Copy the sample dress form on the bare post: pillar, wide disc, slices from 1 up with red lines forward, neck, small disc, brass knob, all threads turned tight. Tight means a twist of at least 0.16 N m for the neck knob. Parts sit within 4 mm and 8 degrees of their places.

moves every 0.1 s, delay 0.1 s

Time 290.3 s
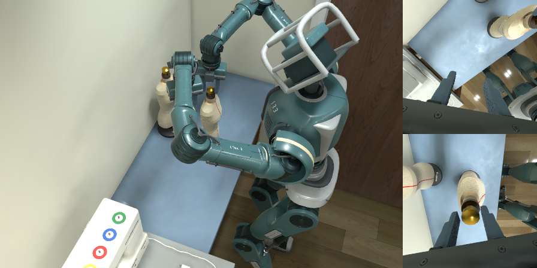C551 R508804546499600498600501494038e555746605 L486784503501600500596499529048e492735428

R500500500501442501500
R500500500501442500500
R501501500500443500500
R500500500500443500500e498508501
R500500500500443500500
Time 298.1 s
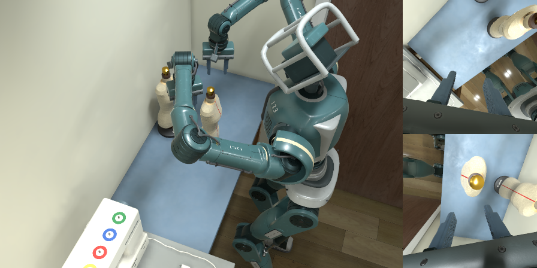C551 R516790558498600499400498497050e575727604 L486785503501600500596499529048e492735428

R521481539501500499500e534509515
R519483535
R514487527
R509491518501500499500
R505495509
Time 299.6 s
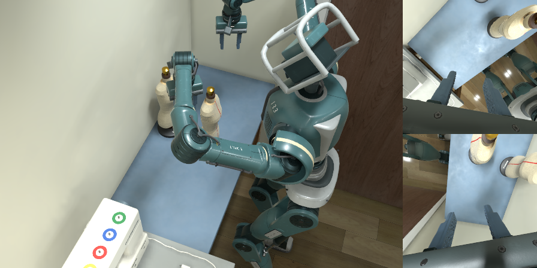C551 R527780579500600500400500497050e593733613 L486784503500600500596500529048e492735428

done
